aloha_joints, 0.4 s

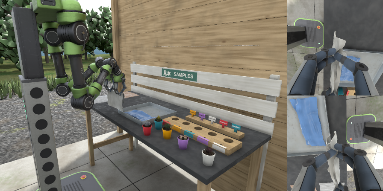R joints -28 -3 134 -17 -94 -160, 420 -82 993, 0 0 -100, -100 -1 0, 0, tips 0 -5 141, 12 6 144, -12 7 144. L joints -28 -3 134 -18 -94 -159, 419 80 993, 0 0 -100, 100 1 0, 0, tips 0 6 142, 12 -5 144, -12 -5 144. Torso joints 654. Base. Camera -226 -1266 1320, 57 78 -25, 81 -59 -1
[-0.488, -0.051, 2.339, -0.314, -1.646, -2.777, 0.00, 0.000, 0.006, 0.142, 0.012, -0.005, 0.144, -0.012, -0.005, 0.144, -0.481, -0.050, 2.339, -0.299, -1.643, -2.788, 0.00, 0.000, -0.005, 0.141, 0.012, 0.006, 0.144, -0.012, 0.007, 0.144, 0.654, 0.000, 0.000, 0.000]

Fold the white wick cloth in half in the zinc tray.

[-0.491, -0.050, 2.339, -0.316, -1.648, -2.775, 0.00, 0.000, -0.015, 0.129, 0.012, 0.011, 0.135, -0.012, 0.011, 0.135, -0.479, -0.052, 2.342, -0.298, -1.642, -2.789, 0.00, 0.000, 0.015, 0.129, 0.012, -0.011, 0.135, -0.012, -0.011, 0.135, 0.654, 0.011, 0.113, 0.000]
